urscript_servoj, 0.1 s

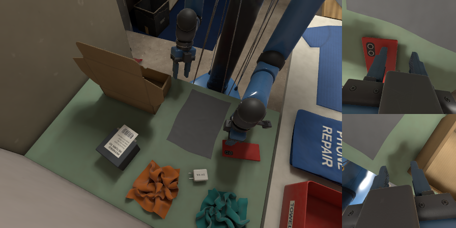R joints -16 -8 137 -1 -107 -33, 410 -128 103, 37 8 -93, 70 -68 21, 45. L joints -5 24 86 0 -111 -72, 569 170 38, -1 0 -100, -97 -22 1, 45. Torso joints 638. Base. Camera 889 78 702, -41 -23 -88, -45 89 -2
servoj([-0.2721, -0.1335, 2.3890, -0.0185, -1.8696, -0.5690]) # right
rq_move(134) # right
servoj([-0.0920, 0.4207, 1.5032, 0.0007, -1.9314, -1.2543]) # left
rq_move(133) # left
set_torso([0.638])
set_base([0.000, 0.000, 0.0000])

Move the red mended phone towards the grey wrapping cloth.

servoj([-0.0577, 0.4371, 1.4798, 0.0003, -1.9245, -1.2668]) # left
rq_move(45) # left
set_base([0.000, 0.000, -0.0002])
